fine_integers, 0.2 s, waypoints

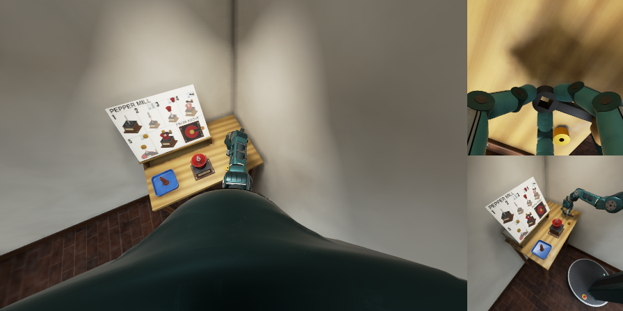R 598 -44 50, 1 0 -100, -94 -34 -1, 22, tips 0 -19 152, 17 10 152, -17 10 152. Base. Camera 96 -6 874, 50 -4 -87, -8 -100 0
59826,-4422,5016,-25702,18011,-74,2231,0,-1930,15160,1696,979,15217,-1687,974,15209,0,0,0

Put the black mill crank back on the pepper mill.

58914,-2138,7308,-27171,15700,-68,734,0,-444,14438,-338,-183,14000,339,-183,13990,-13,-1,-1
